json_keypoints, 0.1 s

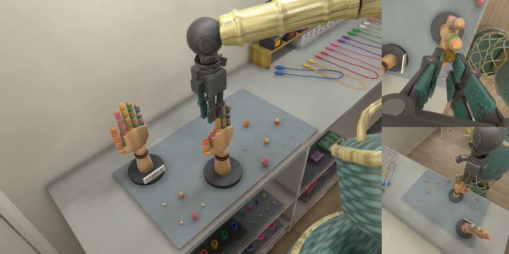R 576 -48 320, 0 -1 -100, -99 -12 0, 16. Camera 26 308 892, 64 -33 -69, -54 -83 -11
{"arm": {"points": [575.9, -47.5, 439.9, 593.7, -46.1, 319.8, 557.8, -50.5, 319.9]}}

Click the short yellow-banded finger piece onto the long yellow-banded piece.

{"arm": {"points": [577.4, -49.4, 429.3, 586.4, -48.3, 309.3, 566.5, -50.8, 309.4]}}
